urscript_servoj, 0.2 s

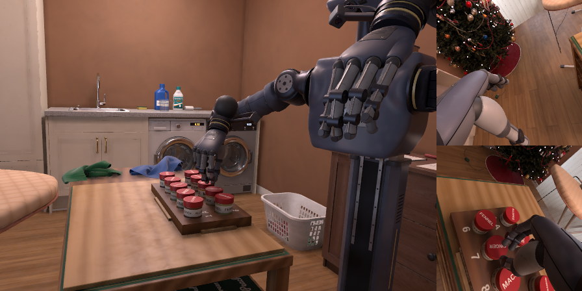R joints 12 64 -20 139 50 -73 31, 404 -233 105, -1 0 -100, 92 39 -1, 16, tips 15 32 124, 24 62 125, 6 62 125, -10 40 66, -21 39 59. L joints 87 53 -62 112 66 -93 53, 547 225 300, 0 0 -100, -100 0 0, 96, tips 15 12 123, 21 -106 124, 4 -106 125, -13 -107 122, -28 -104 102. Torso joints 631. Base. Camera 956 428 334, -64 -75 -16, -76 65 4
servoj([0.2121, 1.1233, -0.3488, 2.4298, 0.8750, -1.2723, 0.5427]) # right
rq_move(214) # right
set_thumb([0.015, 0.032, 0.124]) # right
set_index([0.024, 0.062, 0.125]) # right
set_middle([0.006, 0.062, 0.125]) # right
set_ring([-0.010, 0.040, 0.066]) # right
set_little([-0.021, 0.039, 0.059]) # right
servoj([1.5144, 0.9185, -1.0895, 1.9550, 1.1575, -1.6245, 0.9244]) # left
rq_move(0) # left
set_thumb([0.015, 0.012, 0.123]) # left
set_index([0.021, -0.106, 0.124]) # left
set_middle([0.004, -0.106, 0.125]) # left
set_ring([-0.013, -0.107, 0.122]) # left
set_little([-0.028, -0.104, 0.102]) # left
set_torso([0.631])
set_base([0.000, 0.000, 0.0000])

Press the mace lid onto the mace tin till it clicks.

servoj([0.0303, 1.2955, -0.2084, 2.4234, 0.9532, -1.0974, 0.5297]) # right
rq_move(213) # right
set_index([0.023, 0.062, 0.125]) # right
set_ring([-0.010, 0.041, 0.066]) # right
servoj([1.5124, 0.9171, -1.0909, 1.9506, 1.1556, -1.6213, 0.9219]) # left
set_base([0.000, 0.000, -0.0001])
